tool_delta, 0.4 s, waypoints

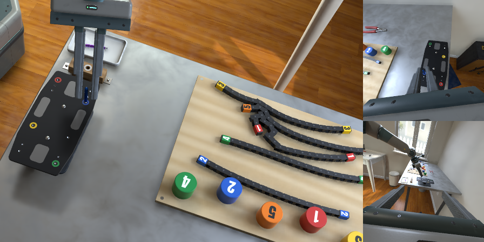R -464 596 703, 87 30 -40, -38 -12 -92, 128. L -24 755 528, 3 82 -57, -100 0 -5, 15. Camera 839, 16 83 53, 98 -19 0

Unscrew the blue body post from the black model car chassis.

R500500500500500500500 L500499501472501540500
